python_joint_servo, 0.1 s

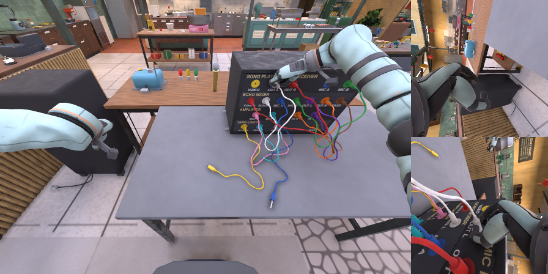R joints 89 57 -46 50 137 -88 -64, 697 -276 278, 53 5 -85, -1 100 5, 3, tips 17 28 91, 16 49 93, 6 38 53. L joints 114 89 -103 135 81 -99 93, 476 332 198, 6 53 -85, -100 4 -5, 14, tips 15 -21 91, 14 -58 92, 5 -36 62. Torso joints 198. Base. Head 0 35. Camera 175 1 520, 70 0 -71, 0 -100 0
right.servo_j([1.547, 0.996, -0.796, 0.866, 2.393, -1.533, -1.125])
right.gripper.move(0.003)
right.move_thumb(0.017, 0.028, 0.091)
right.move_index(0.016, 0.049, 0.093)
right.move_middle(0.006, 0.038, 0.053)
left.servo_j([1.995, 1.559, -1.799, 2.348, 1.414, -1.728, 1.629])
left.gripper.move(0.014)
left.move_thumb(0.015, -0.021, 0.091)
left.move_index(0.014, -0.058, 0.092)
left.move_middle(0.005, -0.036, 0.062)
torso.move(0.198)
base.move(0.000, 0.000, 0.000)
head.move(0.000, 0.609)

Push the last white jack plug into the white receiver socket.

right.servo_j([1.566, 0.964, -0.797, 0.795, 2.391, -1.549, -1.152])
right.gripper.move(0.000)
right.move_thumb(0.019, 0.052, 0.074)
right.move_index(0.021, 0.026, 0.074)
left.servo_j([1.993, 1.553, -1.799, 2.340, 1.414, -1.725, 1.627])
left.move_middle(0.005, -0.037, 0.062)
head.move(-0.002, 0.608)
